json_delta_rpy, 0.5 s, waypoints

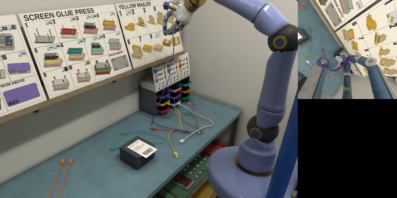R 527 1 545, 70 0 -71, 36 -86 35, 11, tips 0 -13 146, 11 6 144, -12 7 147. Base. Camera -132 875 759, 59 -67 -45, -75 -66 0

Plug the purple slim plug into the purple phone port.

{"arm": {"position": {"x": 0.8, "y": -0.6, "z": 0.5}, "grip": 0.00, "thumb": {"thumb_x": 0.0, "thumb_y": 5.0, "thumb_z": -2.3}, "index": {"index_x": 0.2, "index_y": 0.3, "index_z": 0.2}, "middle": {"middle_x": 5.0, "middle_y": -7.0, "middle_z": -4.0}}, "base": {"forward": 0.1, "left": -0.2, "turn_left": 0.0}}
